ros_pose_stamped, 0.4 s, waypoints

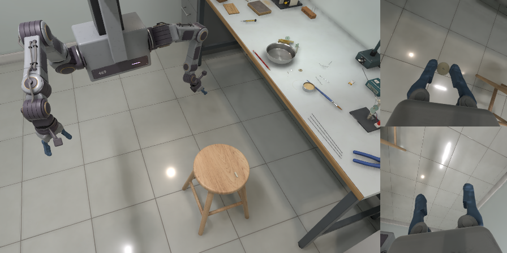R 434 -326 893, 3 1 -100, 50 -87 0, 72. L 3 490 442, -1 57 -82, 100 3 1, 25. Base. Camera 1142 -162 1710, -56 28 -78, 43 90 1
right_pose: {position: {x: 0.4336, y: -0.3262, z: 0.8931}, orientation: {x: -0.966, y: -0.258, z: -0.014, w: 0.001}}
right_gripper: {position: 0.0720}
left_pose: {position: {x: 0.0027, y: 0.4903, z: 0.4425}, orientation: {x: -0.665, y: -0.685, z: -0.211, w: 0.213}}
left_gripper: {position: 0.0245}
base: {forward: 0.0000, left: 0.0000, turn_left: 0.000}

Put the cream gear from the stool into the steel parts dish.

right_pose: {position: {x: 0.4338, y: -0.3261, z: 0.8935}, orientation: {x: -0.966, y: -0.258, z: -0.014, w: 0.001}}
left_pose: {position: {x: 0.0746, y: 0.5278, z: 0.5998}, orientation: {x: -0.786, y: -0.533, z: -0.260, w: 0.174}}
left_gripper: {position: 0.0187}
